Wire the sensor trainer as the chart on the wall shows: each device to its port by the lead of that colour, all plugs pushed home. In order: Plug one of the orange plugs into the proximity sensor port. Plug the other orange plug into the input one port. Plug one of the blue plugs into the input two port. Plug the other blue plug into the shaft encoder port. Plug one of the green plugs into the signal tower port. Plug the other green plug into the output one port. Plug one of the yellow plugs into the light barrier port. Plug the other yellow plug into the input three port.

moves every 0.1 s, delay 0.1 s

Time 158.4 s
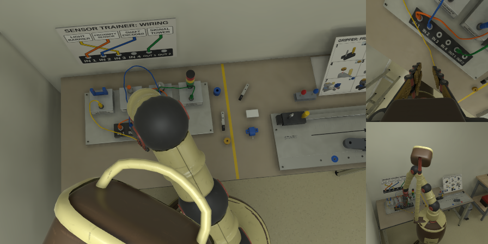C575 R472829321502599484568511572031e495665295

R522514495491487487500
R521515494491487487500
R520516494492488487500
R518517494492487486500
R517519493492487486500
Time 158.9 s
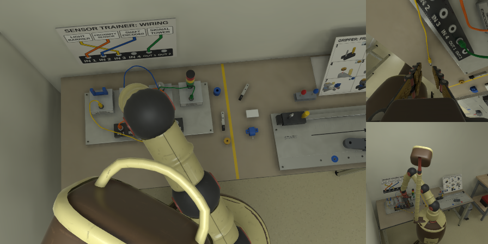C575 R482837319528592471553510584031e488677303

R515521493493488487500
R515526491494490489500
R513529490495492491500
R511529490497495495500
R507524492
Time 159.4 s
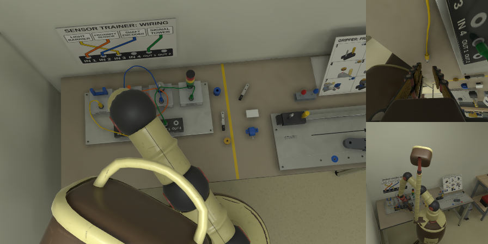C575 R489850315551580468539512591031e477695309

R505513494
hold
hold
hold
R500499499
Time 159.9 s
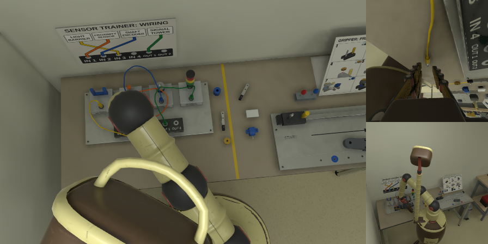C575 R491856314551580469538512592031e475701311

R500501499501500500500
R500502499
R500503498
R499503498
R500504498501500500500
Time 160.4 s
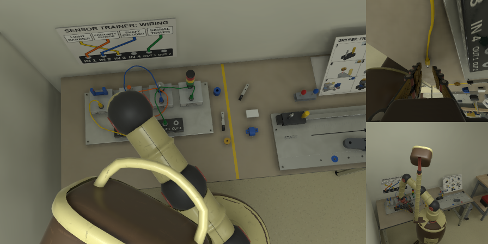C575 R490857314551580469538511592031e474702311

R500503499
R500503498
R500504499
R501504499
R501504499
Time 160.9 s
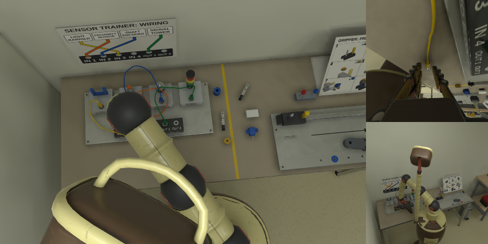C575 R490860313551580470538510592031e473704312

R501504499
R501504498
R501504499
R500503499
R501504499
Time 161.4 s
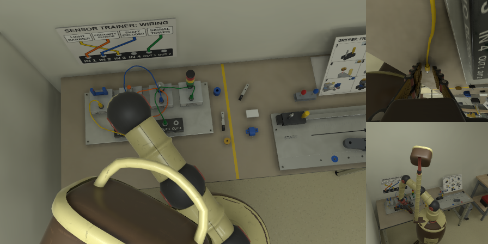C575 R490863313551580470538510592031e472706312

R501498499
hold
hold
hold
hold
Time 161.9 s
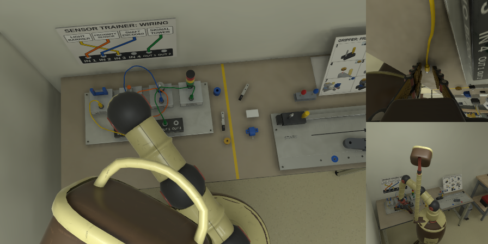C575 R490863314551580470538510592031e473707313

hold
R500499499
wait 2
R501499499500500501468
hold
R500499499501500500500
hold
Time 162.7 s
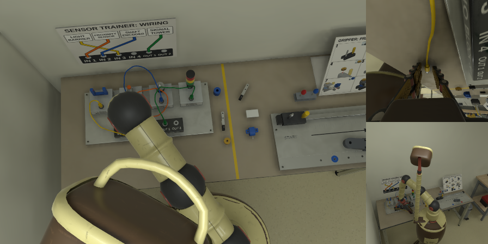C575 R490863314551581469538511592031e473707313

hold
hold
R502499499
hold
hold
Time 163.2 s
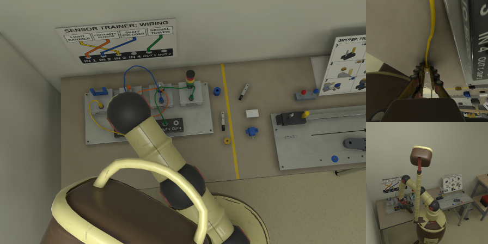C575 R490863314551581470538510592014e472707312

hold
R501497498
R501485499
R501472499
R500463500503504503500
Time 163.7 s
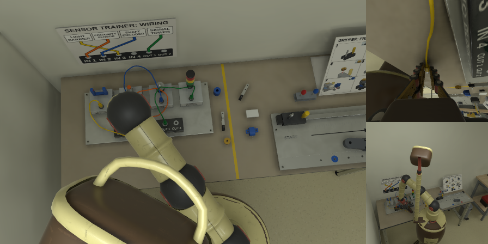C575 R490859314551581470538510592013e473705312

R500463498505509506500
R498469500508512510500
R498477500509511512500
R498482501511510513500
R497485500512509513500
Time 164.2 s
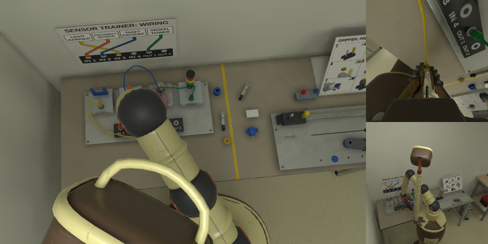C575 R489845314534591474551505586013e483685306

R497486500512508514500
R497486500513507514500
R497486501514505514500
R497487501514504514500
R497488501514503514500
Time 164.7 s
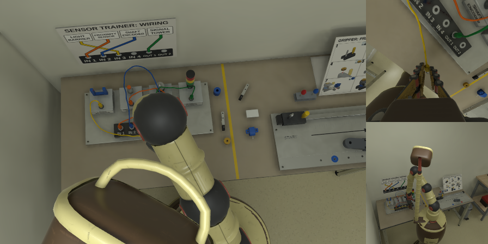C575 R487839315508599494560499580013e494670298

R497488501514503514500
R497488502515503514500
R497488501515504513500
R496488501515504513500
R496487501514505513500
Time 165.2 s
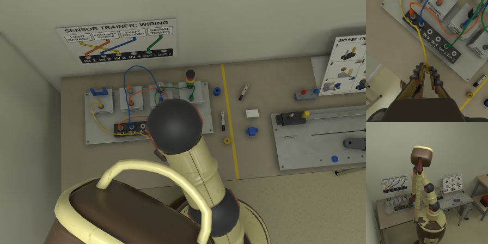C575 R486833316485597520566494575013e502663293

R496487501514506513500
R495487502515506513500
R494486503516507513500
R493484503515507512500
R490479506515508511500
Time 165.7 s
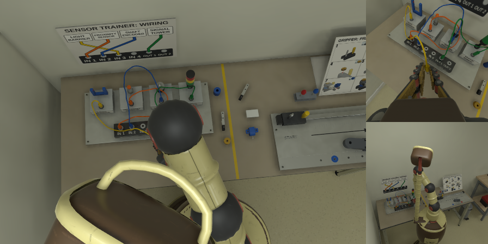C575 R483827318469582547575492565013e502666293

R486474510515509510500
R480472517513512510500
R475474523511514510500
R471491529508516509500
R472512530505516508500
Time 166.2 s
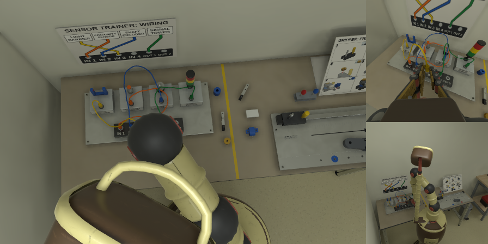C575 R474815327467564570588494547013e492667287

R476534527503515507500
R482547520501513505500
R487552513
R490550509500503501500
R494541505
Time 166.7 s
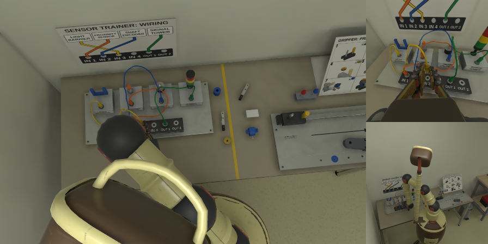C575 R463835339478559578596500528013e472688292

R497531501
R499517499
Re517506486
hold
hold
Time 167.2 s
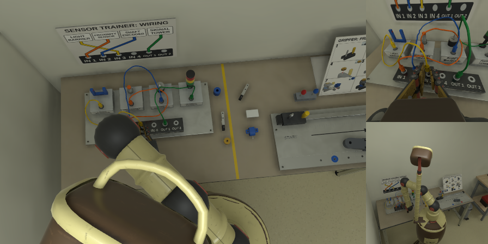C575 R461846340478559578596500527013e467703297

R502499499500500501500
R503500500499500503500
R505500500498500504500
R504501500
R502503499
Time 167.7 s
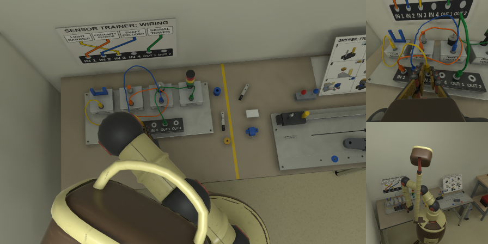C575 R463847340476559577596504527013e469703299

R500504499
R500504499
R501504498
R501504498
R501504498
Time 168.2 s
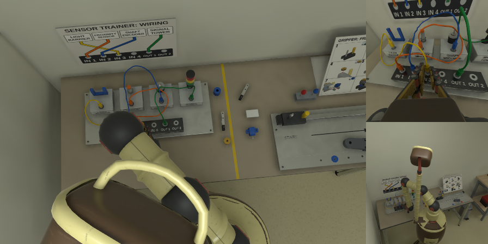C575 R463849341475559577596505527013e469706300

R502505497
R502506497
R503507497
R503508497
R503510497
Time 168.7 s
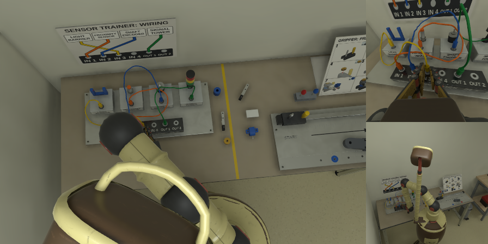C575 R463851340475557578596505527013e468709300

R503510497
R500498499500500500500
R501498499498500499500
hold
hold
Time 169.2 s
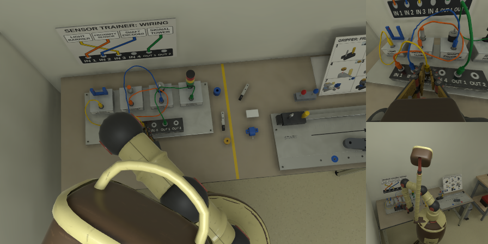C575 R463851341476559577596504527013e467710300

R501499498
hold
hold
R501501497499500500500
R502505497
hold
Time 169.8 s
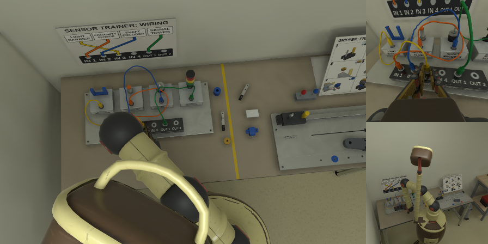C575 R463851341475558578596504527013e468709300

R502502497
R501501498497500499500
hold
hold
R501498499500500500500
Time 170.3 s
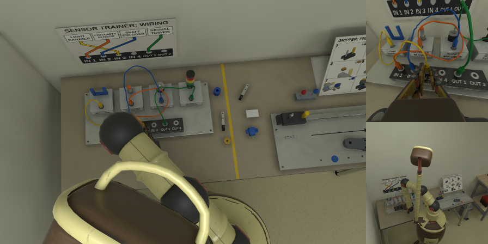C575 R463851341475558577596504527013e468709300

hold
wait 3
R501498499500500500518
hold
hold
hold
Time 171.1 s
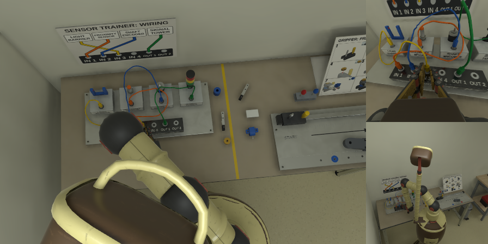C575 R463851341476559577596504527014e468709300

hold
hold
hold
hold
R502496494
R504492486499500500500
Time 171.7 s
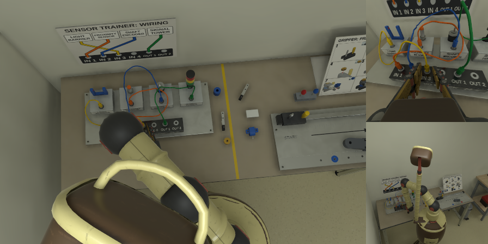C575 R463851341476559577596504527031e468709300

R507486476
R510481468
R512478462
R511475459500500499500
R509473461
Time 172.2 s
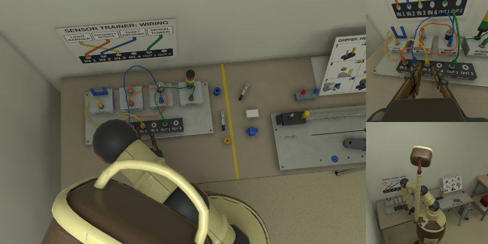C575 R467845328475560576596505527031e465703292

R506472465
R505475472
R503479479501500501500
R501485487
R500492494
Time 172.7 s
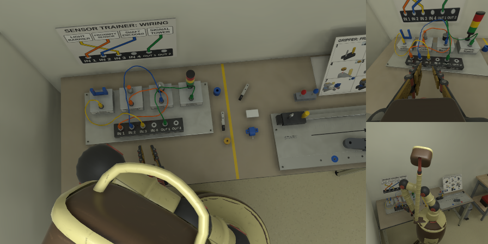C575 R470833312476560576596504527031e460692276

R500497498
hold
hold
hold
R501498498
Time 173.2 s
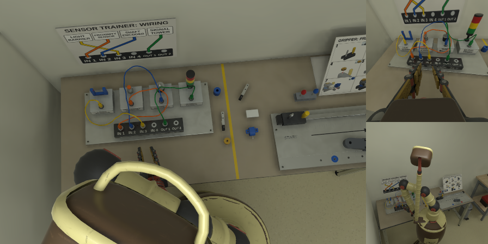C575 R469831311475559577596504527031e460691273

R501498498
R501498498
hold
hold
hold
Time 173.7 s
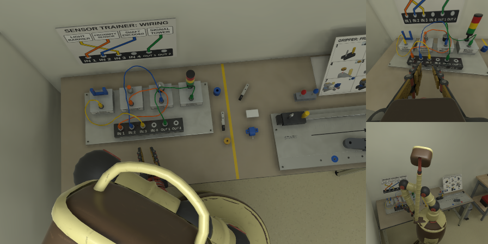C575 R470831310475559577596504528031e460691273

hold
hold
hold
hold
hold
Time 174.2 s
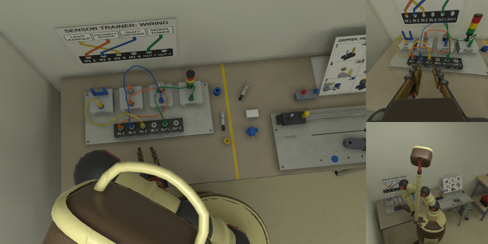C575 R470831310475559577596504528031e460691273

done
